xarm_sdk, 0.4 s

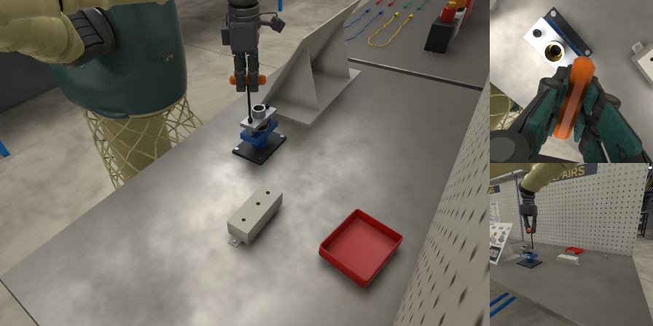R 604 -117 1088, 0 0 -100, 48 -88 0, 17. Base. Camera 1014 -677 1458, -46 58 -67, 82 57 -6
arm.set_servo_cartesian([604.0, -117.1, 1088.5, -179.9, 0.1, 28.9])
arm.set_gripper_position(125)
base.move(0.0, 0.0, 0.0)

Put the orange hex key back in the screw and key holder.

arm.set_servo_cartesian([645.5, -187.5, 1090.5, -179.8, 0.1, 21.6])
arm.set_gripper_position(0)
base.move(0.0, 0.1, 0.0)
